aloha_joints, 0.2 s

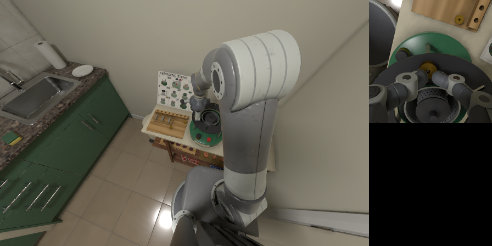R joints -44 22 -21 115 -3 50 -8, 496 206 1054, 3 0 -100, 98 21 3, 5, tips 0 -16 173, 30 97 176, 0 12 176, -30 104 173. Torso joints 853. Base. Camera 7 172 1709, 53 12 -84, 23 -97 0
[-0.764, 0.384, -0.364, 2.014, -0.050, 0.870, -0.148, 0.03, 0.000, -0.016, 0.173, 0.030, 0.097, 0.176, 0.000, 0.012, 0.176, -0.030, 0.104, 0.173, 0.853, 0.000, 0.000, 0.000]

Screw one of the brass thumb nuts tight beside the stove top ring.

[-0.767, 0.386, -0.363, 2.021, -0.042, 0.860, -0.138, 0.05, 0.000, -0.027, 0.173, 0.030, 0.113, 0.166, 0.000, 0.019, 0.174, -0.030, 0.118, 0.162, 0.853, 0.000, 0.000, 0.000]
